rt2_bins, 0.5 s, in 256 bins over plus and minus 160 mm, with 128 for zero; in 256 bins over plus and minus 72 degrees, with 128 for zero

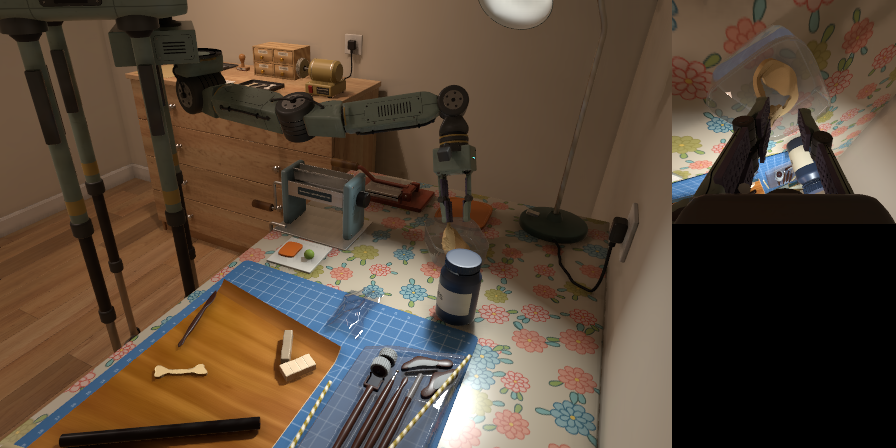R 722 -588 84, -10 -49 -87, 69 -66 29, 30. Camera 192 -1396 582, 26 83 -49, 96 -29 1

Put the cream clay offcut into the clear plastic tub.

0 130 128 128 117 138 124 191
